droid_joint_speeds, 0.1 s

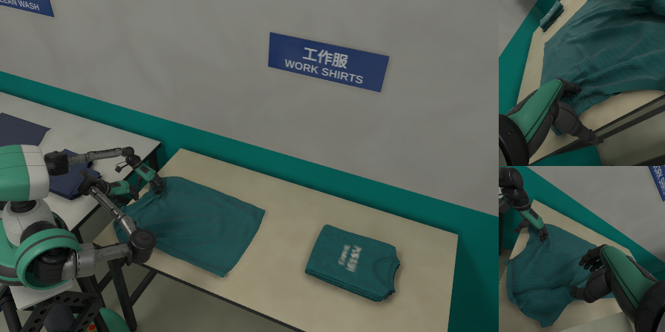R joints 73 8 -79 117 25 -108 85, 383 111 1033, 17 2 -98, 98 8 17, 47, tips 15 16 124, 21 78 125, 4 78 126, -13 78 122, -28 80 109. L joints 55 47 -58 54 104 -60 -72, 565 336 816, 0 1 -100, -50 87 1, 96, tips 15 12 123, 21 -104 125, 4 -108 125, -13 -107 122, -28 -104 102. Torso joints 303. Base. Camera 25 -1233 2336, 45 61 -65, 81 -58 2

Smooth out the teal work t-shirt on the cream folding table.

[0.00, 0.00, 0.00, 0.00, 0.00, 0.00, 0.00, 0.51, 0.000, 0.000, 0.000, 0.000, 0.000, 0.000, 0.000, 0.000, 0.000, 0.000, 0.000, 0.000, 0.000, 0.000, 0.000, 0.01, -0.03, -0.01, -0.01, -0.03, 0.01, 0.03, 0.00, 0.000, 0.000, 0.000, 0.000, 0.000, 0.000, 0.001, 0.012, 0.006, 0.000, 0.000, 0.000, 0.000, 0.000, 0.000, 0.000, 0.000, 0.000, 0.00]
